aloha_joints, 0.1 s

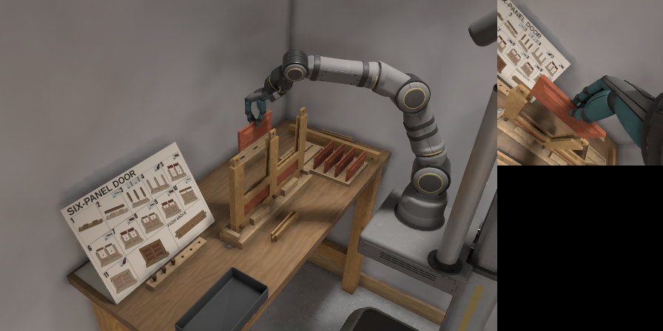R joints -14 17 22 67 -27 65 38, 521 233 387, 1 4 -100, 100 2 2, 4, tips 13 30 105, 19 46 106, 3 46 104. Torso joints 588. Base. Camera -109 1132 979, 49 -67 -56, -81 -59 0
[-0.249, 0.301, 0.389, 1.161, -0.468, 1.135, 0.662, 0.05, 0.013, 0.030, 0.105, 0.019, 0.046, 0.106, 0.003, 0.046, 0.104, 0.588, 0.000, 0.000, 0.000]

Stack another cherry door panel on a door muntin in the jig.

[-0.242, 0.283, 0.384, 1.226, -0.476, 1.080, 0.679, 0.00, 0.013, 0.037, 0.102, 0.019, 0.043, 0.105, 0.003, 0.043, 0.103, 0.588, 0.000, 0.000, 0.000]
